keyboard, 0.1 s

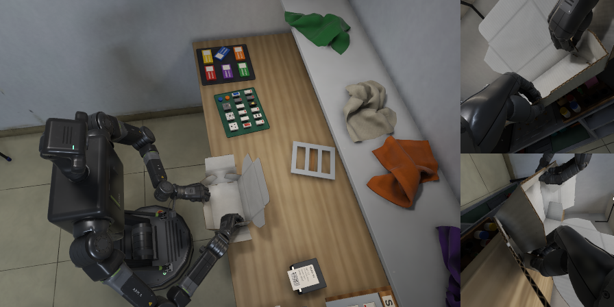R 78 1388 372, 64 75 17, -25 -1 97, 0, tips 14 40 124, 21 53 125, 3 52 124, -13 52 121, -28 50 109. L -77 1393 491, 35 93 7, -92 36 -16, 0, tips 16 -43 123, 21 -56 123, 6 -56 126, -13 -55 121, -27 -54 109. Base. Camera 2234, 3 88 47, 100 -3 0

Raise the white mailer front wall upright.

R> a2 r1 e1 L> d2 r1 k1 j3
